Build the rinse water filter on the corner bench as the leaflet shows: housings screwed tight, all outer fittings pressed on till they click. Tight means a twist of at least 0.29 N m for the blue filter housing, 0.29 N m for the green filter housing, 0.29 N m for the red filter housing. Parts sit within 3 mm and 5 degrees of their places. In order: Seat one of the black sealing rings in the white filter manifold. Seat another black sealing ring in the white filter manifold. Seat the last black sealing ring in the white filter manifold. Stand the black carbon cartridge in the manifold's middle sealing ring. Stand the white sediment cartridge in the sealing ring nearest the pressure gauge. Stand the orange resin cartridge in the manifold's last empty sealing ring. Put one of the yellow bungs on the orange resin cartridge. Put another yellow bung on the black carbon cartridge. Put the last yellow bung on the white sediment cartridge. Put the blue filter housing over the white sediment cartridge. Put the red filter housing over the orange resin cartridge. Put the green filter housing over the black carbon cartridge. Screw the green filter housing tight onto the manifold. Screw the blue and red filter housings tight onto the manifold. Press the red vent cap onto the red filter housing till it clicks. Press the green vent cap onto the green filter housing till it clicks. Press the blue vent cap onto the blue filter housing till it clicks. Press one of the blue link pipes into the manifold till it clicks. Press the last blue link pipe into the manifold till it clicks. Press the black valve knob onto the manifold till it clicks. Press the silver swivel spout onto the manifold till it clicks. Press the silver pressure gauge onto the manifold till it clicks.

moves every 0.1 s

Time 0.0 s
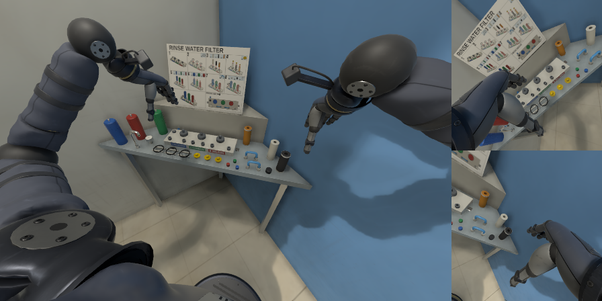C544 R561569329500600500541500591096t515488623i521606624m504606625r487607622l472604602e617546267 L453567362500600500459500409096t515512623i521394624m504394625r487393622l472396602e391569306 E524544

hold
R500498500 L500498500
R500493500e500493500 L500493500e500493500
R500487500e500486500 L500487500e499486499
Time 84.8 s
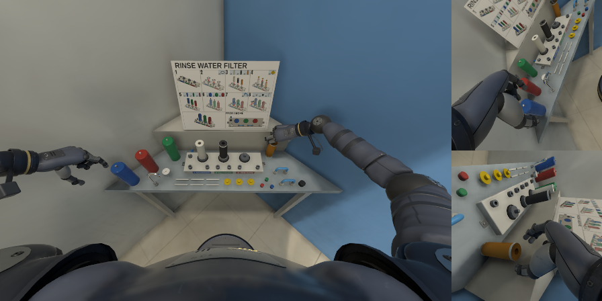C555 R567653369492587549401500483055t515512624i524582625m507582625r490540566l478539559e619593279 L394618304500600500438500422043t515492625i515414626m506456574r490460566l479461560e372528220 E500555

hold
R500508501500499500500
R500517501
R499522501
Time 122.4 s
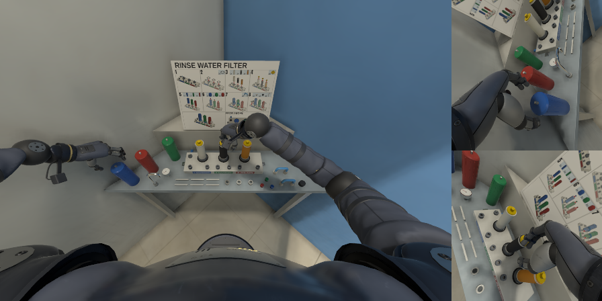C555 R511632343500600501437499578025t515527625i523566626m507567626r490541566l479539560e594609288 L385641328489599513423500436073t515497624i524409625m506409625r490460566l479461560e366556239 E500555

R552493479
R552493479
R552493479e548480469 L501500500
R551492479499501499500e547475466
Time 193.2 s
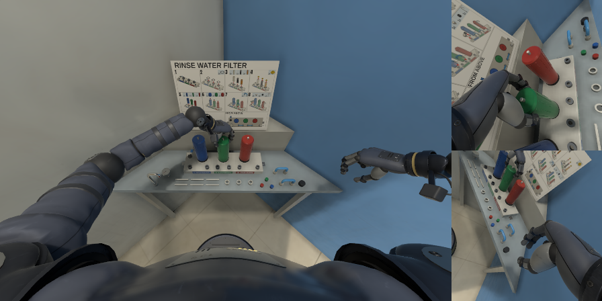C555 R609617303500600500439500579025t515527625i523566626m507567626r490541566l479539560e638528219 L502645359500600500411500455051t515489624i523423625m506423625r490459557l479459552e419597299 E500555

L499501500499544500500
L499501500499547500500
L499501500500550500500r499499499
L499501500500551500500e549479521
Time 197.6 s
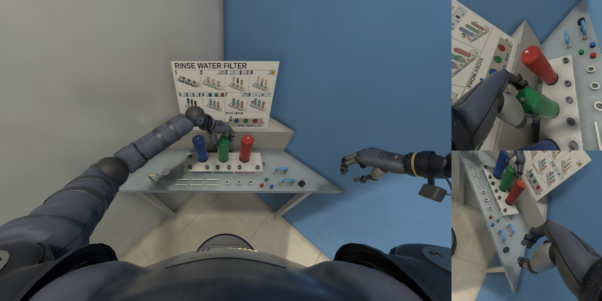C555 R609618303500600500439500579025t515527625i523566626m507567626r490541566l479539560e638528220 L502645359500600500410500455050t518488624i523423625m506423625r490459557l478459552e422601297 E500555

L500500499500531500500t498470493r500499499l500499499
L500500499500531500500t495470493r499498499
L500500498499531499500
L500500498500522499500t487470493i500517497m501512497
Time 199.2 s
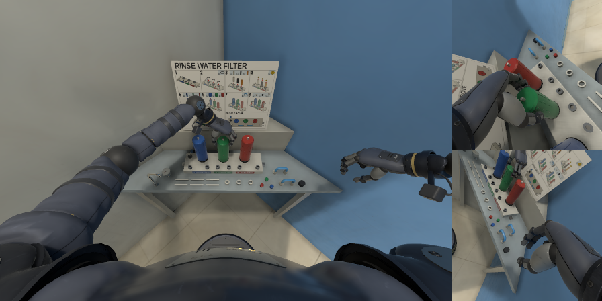C555 R609618303500600500439500579025t515527625i523566626m507567626r490541566l479539560e638528220 L502645359500600500400500508055t526490624i524420625m504420625r490457556l478458551e429597303 E500555

Lt492506500l501502505
Lt492503500m502494500r500502507l500501504
Li500498500r500500504l500501503
Lt497499500r500499503l500500502
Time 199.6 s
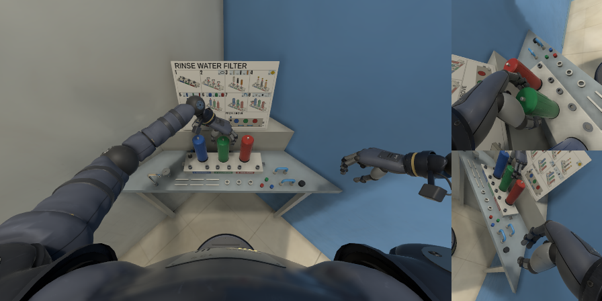C555 R609618303500600500439500579025t515527625i523566626m507567626r490541566l479539560e638528220 L502645359500600500400500508069t517496624i524412625m506412625r490459562l478460555e429597303 E500555

Lr500500502
Ll501500502
Lt499500500
Lr500501501l501500502
R499500500t500499500i500502500m500501500 L500499500t499501500i500499500m500499500
R495500503500497500500t500490500i500510500m500510500 L500492500r500501501
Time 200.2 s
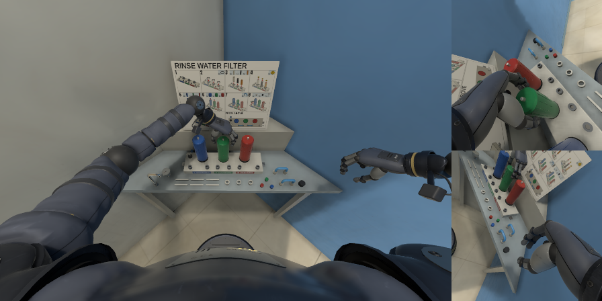C555 R609618303500600500438500579026t515526625i523567626m507567626r490541566l479539560e638528220 L502645359500600500400500508069t515495624i524412625m506411625r490460565l479460559e429597303 E500555

R490501507500494500500t500482500i500518500m500518500 L499481500500499500500r500500501
R483502513500490500500t500480500i500520500m500520500 L495475500500497500500l500501501
R475503518500485500500 L490475500500494500500
R470504520500483500500 L490483501500489500500
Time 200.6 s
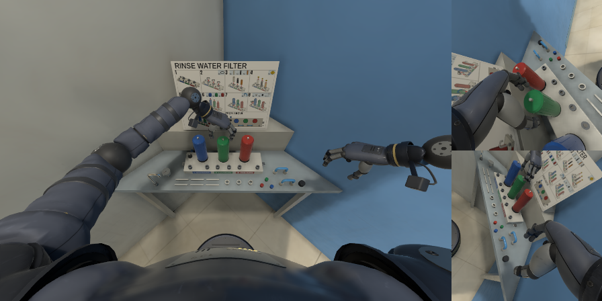C555 R600619310500600500425500566068t515506625i523588626m507588626r490541566l479539560e641535226 L499634359500600500400500501070t515496624i524411625m506411625r490460566l479461560e425594303 E500555

R468504521500482500500 L492492501499484500500
R469504522500482500500 L495497500499482500500
R469504522500482500500 L495497500500482500500e485500494
R469504522500482500500 L494498500500482500500
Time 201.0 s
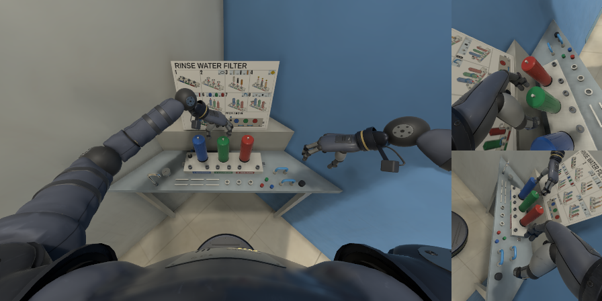C555 R586621319500600500410500543070t515504625i523589626m507589626r490541566l479539560e644555240 L497633359500600500403500474070t515496624i524411625m506411625r490460566l478461560e419594300 E500555

R468503522500482500500 L493498500500482500500
R468503522500482500500 L492498500500482500500
R468504522500481500500 L492498500500482500500
R468504522500481500500 L492498500500482500500
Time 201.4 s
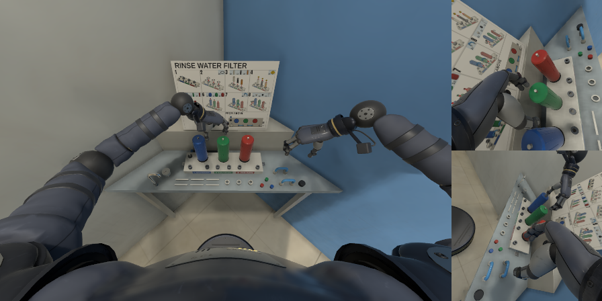C555 R572622329500600500401500516070t515504625i523589626m507589626r490541566l479539560e637576258 L494632359500600500414500449070t515496624i524411625m506411625r490460566l478461560e414595297 E500555

R468504522500482499500 L492498500500482500500
R468504522501482499500 L492498499500482500500
R468504521501482500500 L492498499500482500500
R469504521500482500500 L491498500500481500500
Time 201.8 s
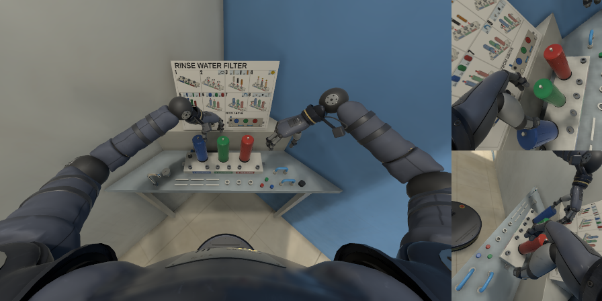C555 R558624339500600500401500488070t515504625i523589626m507589626r490541566l479539560e624586277 L490631359500600500432500427070t515496624i524411625m506411625r490460566l478461560e411597294 E500555

R469504522500482500500 L491499500500481500500
R468503522500482500500 L492498500500482500500
R468503522500482500500 L492498500500482501500
R469504522501482500500 L491499500500482501500
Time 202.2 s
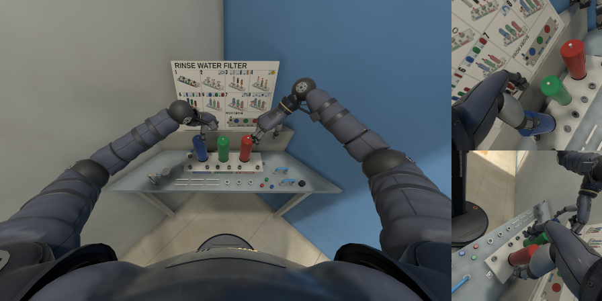C555 R546626347500600499407500464070t515504625i523589626m507589626r490541566l479539560e607589294 L487630359500600500452500412070t515496624i524411625m506411625r490460566l478461560e410599292 E500555

R469504521501482500500 L492499499500482500500
R472504519500482500500 L492498500500482500500
R476504516500483500500 L492498500500482500500
R482506512501488500500 L491499500500482501500
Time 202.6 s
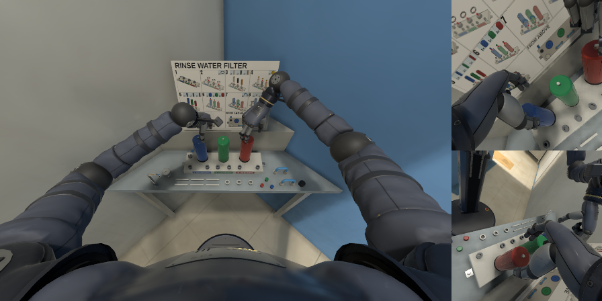C555 R534628356500600499420500440070t515504625i523589626m507589626r490541566l479539560e589586306 L483630359501600500478500402070t515496624i524411625m506411625r490460566l478461560e412601292 E500555

R487509509501494500500 L492498499500482501500
R494507505 L494498499500482500500e506501503
L494498500500482500500
L493498500500482501500
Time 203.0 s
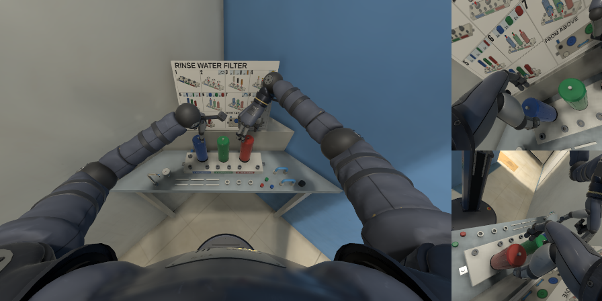C555 R530630358500600500423500436070t515504625i523589626m507589626r490541566l479539560e582585309 L479629359500600500510500400070t515496624i524411625m506411625r490460566l478461560e414602292 E500555

L494499500499482501500
L494500500499482500500
L494499500500482500500
L495499500500483501500
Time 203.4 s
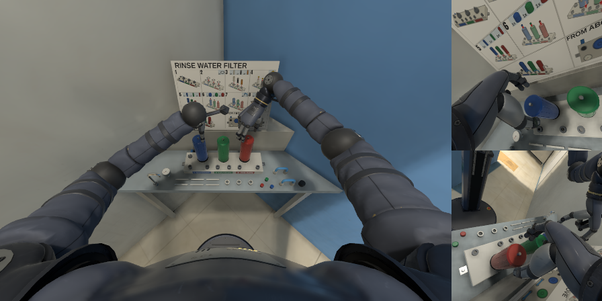C555 R530630358500600500423500436070t515504625i523589626m507589626r490541566l479539560e583585308 L476629359500600500537500407070t515496624i524411625m506411625r490460566l478461560e419604294 E500555

L496500500500483501500
L494502500500488500500
L491506500500495500500
L491505500
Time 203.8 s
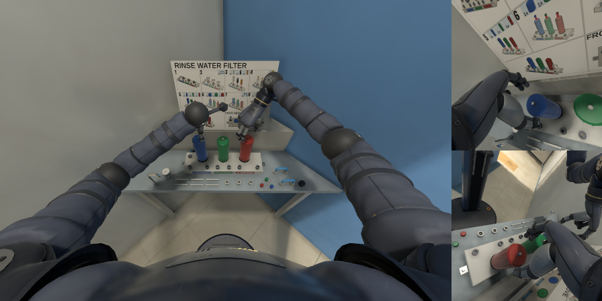C555 R530630358500600500423500436070t515504625i523589626m507589626r490541566l479539560e582585308 L473630359500600500550500413070t515496624i524411625m506411625r490460566l478461560e422605294 E500555

L496502499
L500500499500500500500
hold
hold
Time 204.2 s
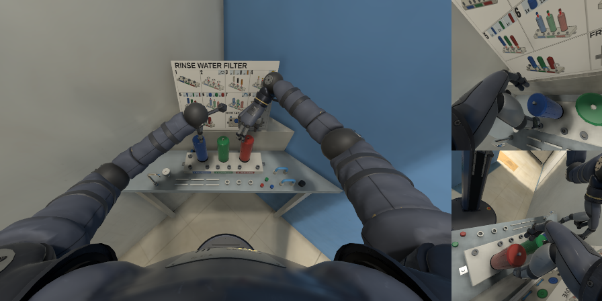C555 R530630358500600500423500436070t515504625i523589626m507589626r490541566l479539560e583585309 L473630359500600500550500413070t515496624i524411625m506411625r490460566l478461560e421605293 E500555

hold
R499507500 L499507500
R499515500 L499514500
R500521500 L500520500e498504495
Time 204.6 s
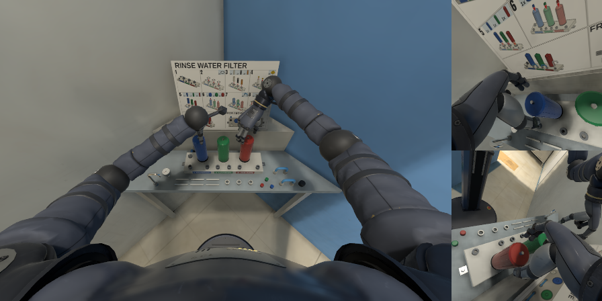C555 R530635358500600500423500436070t515504625i523589626m507589626r490541566l479539560e582586308 L473634359500600500550500413070t515496624i524411625m506411625r490460566l478461560e421606292 E500555

R501522501 L500522500
R501520500 L500521500
R500516500t500502500i500498500m499496500 L500516500t500495500i500505500m500504500
R500508500500500499500t500503500i500497500m499495500 L500508499t500494500i500506500m500505500
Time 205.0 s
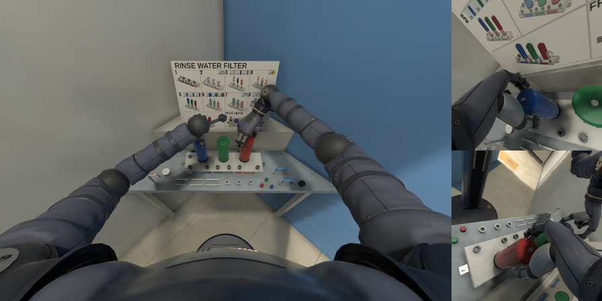C555 R530643359500600500423500436067t515505625i523588626m506587626r490541566l479539560e580589307 L473643359500600500550500413065t515494624i524414625m506413625r490460566l478461560e421609290 E500555

Rm500495500 L500502499m500505500
Rt500503500i500497500m500495500 Lt500495500i500505500m500505500
R500500499i500497500m500494500 Lt500495500i500505500m500505500
Rt500503500i500496500m500494500 Li500505500m500505500
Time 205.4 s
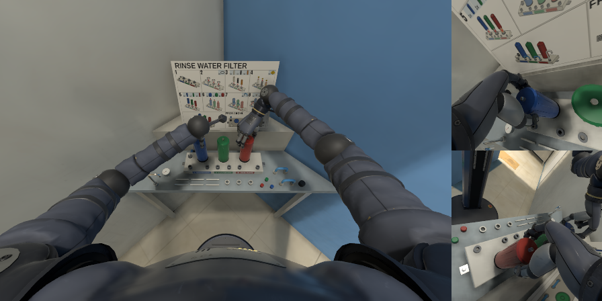C555 R530643358501600500423501436059t515508625i523584626m506580626r490541566l479539560e580589308 L473643359500600500550500413054t515489624i524420625m506419625r490460566l478461560e421609290 E500555

R500500500t500503500i500496500m500494500 Lt500501500i500505500m500505500
Ri500496500m500499500 Li500499500m500505500
Rt500503499i500496499m500500499 L500500500t500493500i500502500m500502500l500500499
Rt500503500i500495500 Lt501485499i499505500m500504499r500500497l501500498
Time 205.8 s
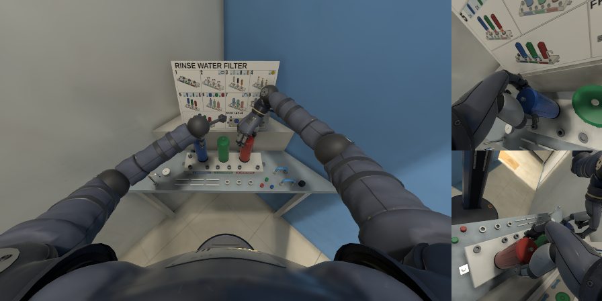C555 R530643358501600500423501436054t515511624i523580625m506580626r490541566l479539560e580589307 L473643359500600500550500413053t515489624i524421625m506422626r490460566l478461559e421609290 E500555

Rt500500499i501500500m500498499 Lt501479498i499509499m500506498l501499497
Rt500506500i500497500m500494499r500500499l500500499 Lt501481498m500507498r500500497
Rt501513499i500494499m500491498r500500497l500500497 Lt501481498i499510499m500509498r500500497l501499497
Rt501518498i499491499m500490498l501500497 Lt501481497
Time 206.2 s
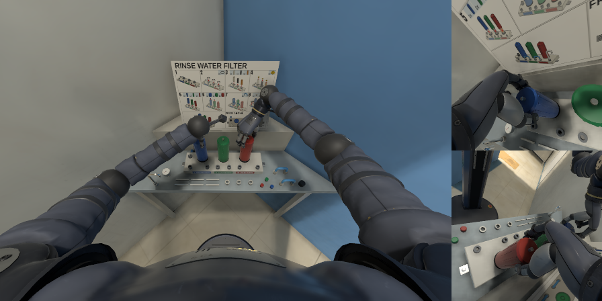C555 R530643359501600500423501436051t515512624i524579625m506578625r490541564l478539558e580589308 L473643359500600500550500413051t515487625i524422626m506422625r490460562l479460556e421609290 E500555

Rr500500497 Lr500500497l500500498
Rt501518498i499490499m500489498r500500497l501501498 Lr500500497l500500498
Rl500500498
Rr500500497l500500498 L500500500500499500500r500499497l500499498
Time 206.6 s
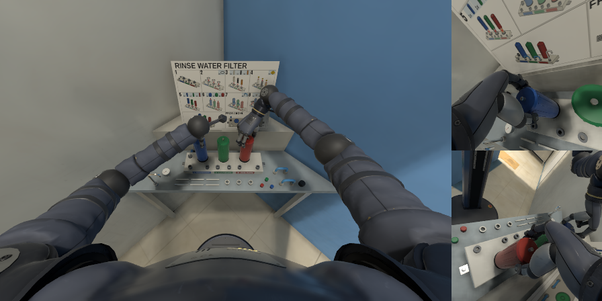C555 R530643359501600500423501436051t515512624i524578625m506578626r491540561l479540555e580589308 L473643359500600500550500413051t515487624i524422626m506422625r490460559l479460553e421609290 E500555

Ri499491499l500500498
Rr499500497l500501498
R500500500500499500500 Lr500499499l500499499
Rt502518498r500501498l500501498
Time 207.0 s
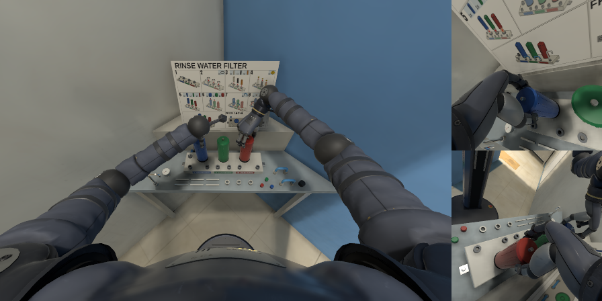C555 R530643359501600500424500435051t515512624i524578625m506578626r490540558l478541553e579589308 L473643359500600500551500414051t515487624i524422626m506422625r490458557l478459552e421609290 E500555

R500500500500503500500 L500500500500503500500
R500500500500522500500e524508489 L500500501500522500500r500499499
R500500501500542500500r499501499l500501499 L500500501500542500500
R501500501500551500500 L501500500500551500500e458481489
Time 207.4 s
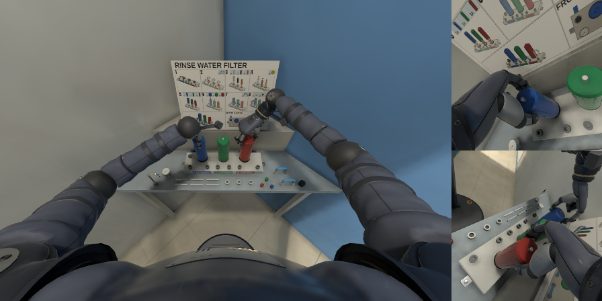C555 R530643359501600500404501472051t516512624i524578625m506578626r490542557l478542551e588592303 L473643359499600499511500401051t515488624i524422626m506422625r490457556l478458551e413607288 E500555

R501501501501553500500 L501501500500552500500
R502501501501552501500r500501499 L501501499500552499500
R501500500501550501500e522519471 L501500499500551499500e476473502
R501500500501547500500e509523475 L501501500500547499500
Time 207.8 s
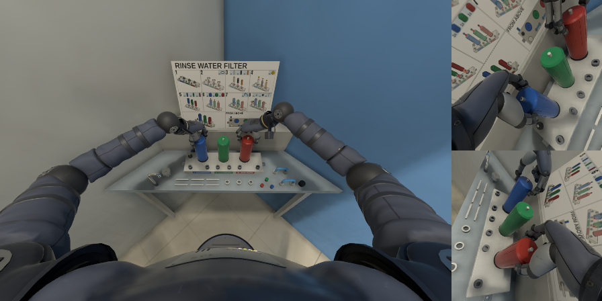C555 R530643359501600500411501547050t515513625i524578626m506578626r490543556l478542551e602600291 L473643359499600500439499421051t515487624i524422626m506422625r490457556l478458551e400596286 E500555

R502500500500545500500 L501501500500544499500
R502500500500543500500 L501500499499543499500
R501501501501543500500e488520489 L501500499499543500500
R501501500501545499500 L501501499500544500500
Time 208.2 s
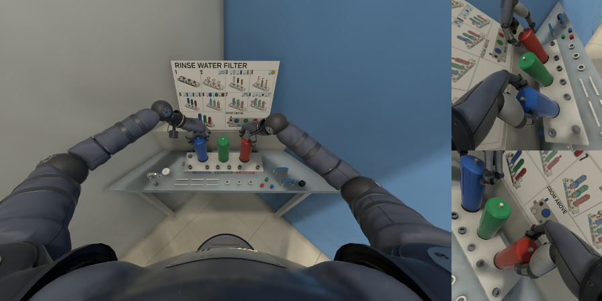C555 R530643359500600500459500591050t516513625i524578626m506578626r490543556l478542551e601608284 L473643359499600500403499474051t515487624i524422626m506422625r490457556l478458551e401591292 E500555

R502500500500548499500 L501501499500548500500
R501501500500551499500 L500501499500551500500
R501501500500552499500 L500501499500552500500
R501500500500549499500 L500500499499549500500
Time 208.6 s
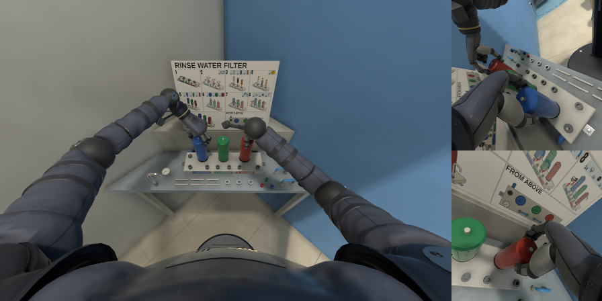C555 R531643359499600500532501595051t516512625i524578626m506578626r490543556l478542551e585616284 L473643359500600500412500548051t515487624i524422626m505422625r490457556l478458551e417588303 E500555

R501500500500531499500 L500500499499531500500
R500500500500511499500 L500500500500511501500
R500500499500502499500
L500500499
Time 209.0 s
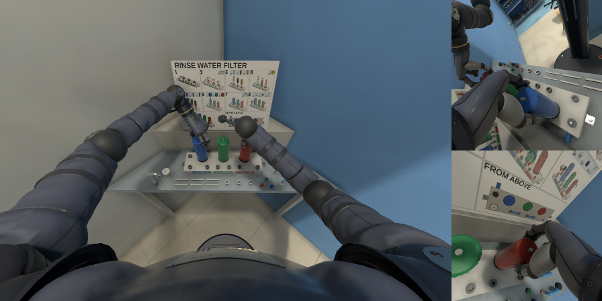C555 R531643359500600500549500587050t516512625i524577626m506577626r490543556l478542551e577618285 L473643359500600500423500563051t515487624i524422626m506422625r490457556l478458551e425586307 E500555

L500500499500500500500
Rt501515498i499494499m500493498 Lt500486499i500507499m501506499
Rt500505500i500498500m500498500 Lt500495500i500502500m500502500
Rt500499500i500501500m500501500 Lt500501500i500499500m500499500
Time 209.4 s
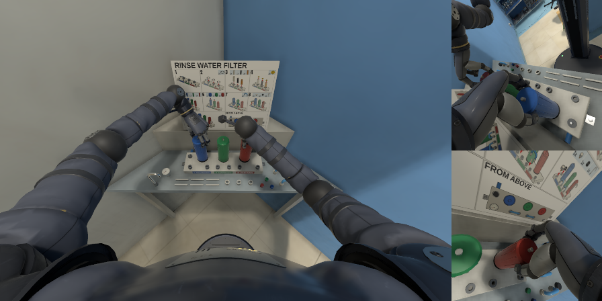C555 R531643359500600500549500587051t516512625i524578626m506578626r490543556l478542551e577618285 L473643358500600500423500563051t515488624i524422626m506422626r490457556l478458551e425586307 E500555

R500500500500501500500t500498500i500502500m500502500 L500500500500501500500t500502500i500497500m500498500
R500500500500498500500t500497500i500503500m500503500 L500500500500498500500t501503500i500496500m500497500
R500500500500479500500t500496500i500504500m500504500e523495497 L500500500500479500500t500504500i500496500m500496500
R500500500500458500500t500496500i500506500m500507500r500500503l501498502 L500501500501458500500i500495500m500494500r500500503l500501501e458511478
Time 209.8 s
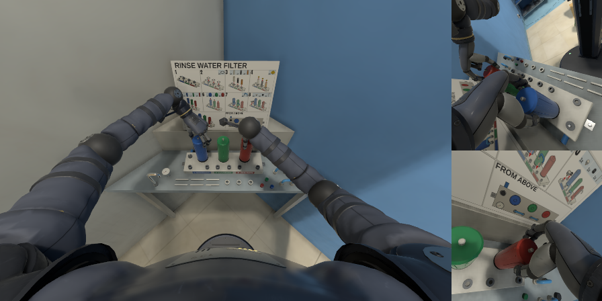C555 R531643359500600499530500596060t516507625i524582626m506582626r490543556l478542551e580617285 L473643358499600500411500545060t515492624i524417626m506418626r490457556l478458551e421587305 E500555

R500499499500449500500t500499500i499505500r500499504l500499503 L500499500501449500500t500501500r500501504l501503503
R499499498500447500500m500503500r500498507l501498506 L500498500500447500500r500502507l501502505
R499499499500450501500r500499504l500499504 L500499500500450499500r500501504l500501503
R500499500500453501500t499501500r500500504 L500500501501453499500m501500500r499499503l500500502
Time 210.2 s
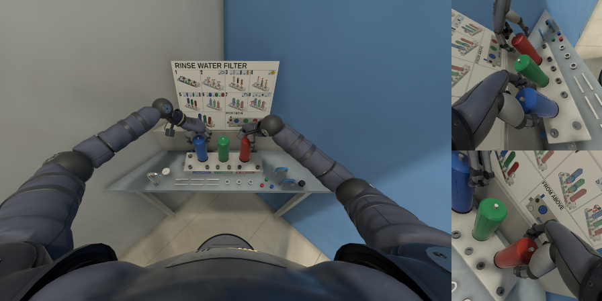C555 R530643359502600500463501593064t516507625i524586626m506586626r490541562l479540556e598610284 L473643359499600499402499479064t515493624i524415626m506414626r490459562l479461556e404591294 E500555

R500500500500454501500r500500502l500500502 L501500501501454499500r500500502l500500502e484514477
R501500500500454502500r500500502 L502499501501455499500r500500502e500532476
R500499500499454501500r500500502e503479518 L500499500501454500500e514542477
R500498500499453501500l501500501 L498499500500452500500r500501502l501500502
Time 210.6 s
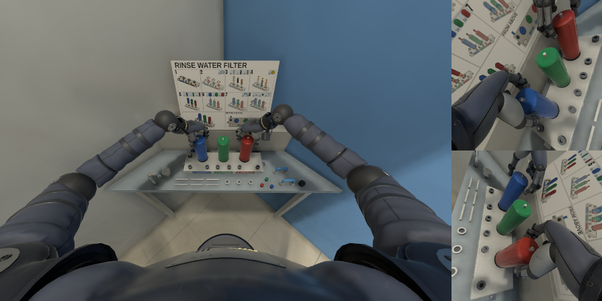C555 R530643359502600500408502540064t515507625i523586626m506586626r490541565l478540558e603601289 L473643359500600500445500416064t515493624i524414626m507414626r490459565l478461558e403602284 E500555

R500499501500451501500r500499501 L498500501500451500500e524527492
R499500500500449501500l500500501 L499500502500450501500
R499499500499448501500t500504500i500496500m500495500 L499501501500448501500t500495500i500504500m500505500
R500499500499448500500 L499500500500447501500
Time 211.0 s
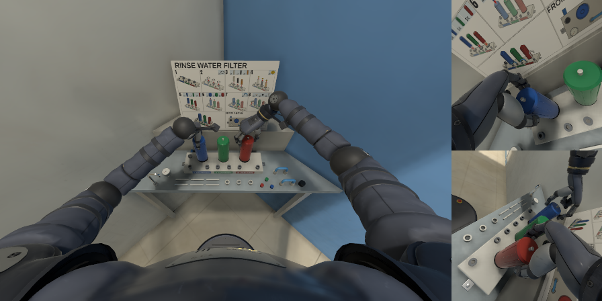C555 R530643359500600500407500464060t515509625i523584626m506584626r490540566l478539559e591594301 L473643359501600500519500402059t515491624i524416626m507417626r490460566l479461559e415613282 E500555

R500499499499454500500t500504500i500496500m500495500 L500500499500453501500t500495500i500504500m500505500
R499499499499474500500t500504500i500495500m500494500 L501500499500473501500t500501500i500505500m500506500
R499499500500492500500t500504500m500494500 L500500500i500505500
R501499500t500499500i500495500m500499500 L500500500i500506500m500500499
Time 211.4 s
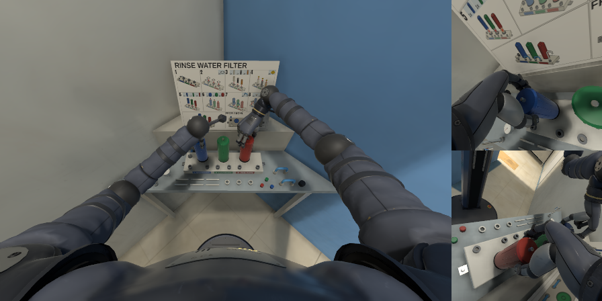C555 R530643358500600500423500436053t515511625i524580626m506579626r490540566l478539559e580589307 L473643359501600501550500414055t514491624i524422626m507422626r490460566l479461559e427616284 E500555

R501500500500500499500t500502500i500499500m500498499 L501500499499500501500i500506500
R500500500t500509499i500496499m500495498r500500499l501500499 Lt501497500i499502499m500503499
R501500500t501516498i499493499m500491498r500500497l501500497 Lt501490500i499505499m499507500r500500498l500500499
R501499500500499500500t501518498i499492499m500490498 Lt501484499i499508499m499509499r500500497l500500497
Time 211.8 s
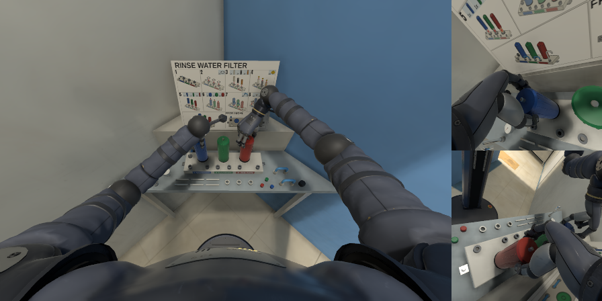C555 R530643358500600500423500436051t515513624i524579625m506579625r490540564l479540557e580589307 L473643359500600500550500414052t515490625i524423625m506422625r490460565l479461559e428616285 E500555

R501499499500506500500t501518498i499490499m500489498r500500497 L501500499500506500500t501482498i499510498m500509498
R500500500501526500500r500500497l501500498 L501500499500526500500t501482498i499511499m500510498r500500497l501500497e474493495
R500500500501544500500l501501498 L501500499500544500500i499511498r500500497
R501500500500552500500r500500497l500501498 L501500499500551500500m500510498l501499498
